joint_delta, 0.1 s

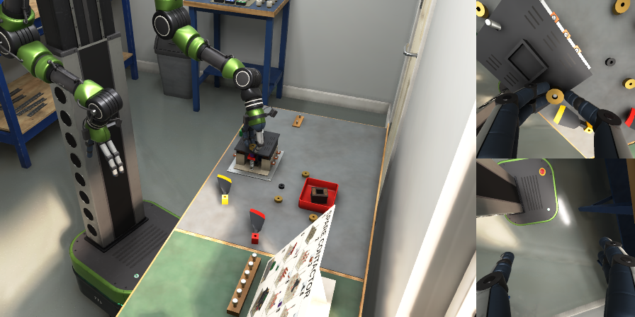R joints -7 -31 106 6 -112 11, 175 -202 888, 4 -1 -100, 100 -5 4, 126, tips 0 -75 146, 12 74 147, -12 74 147. L joints 1 -3 80 23 -46 140, 471 200 862, -5 3 -100, 89 -46 -6, 23, tips 0 22 146, 12 -18 147, -12 -19 147. Torso joints 840. Base. Camera 1189 -873 1732, -48 66 -58, 80 60 2

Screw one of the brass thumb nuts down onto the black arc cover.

Ri500500500m500500500 L483492508423543644490t500492498i500504498m500505498 B500500500
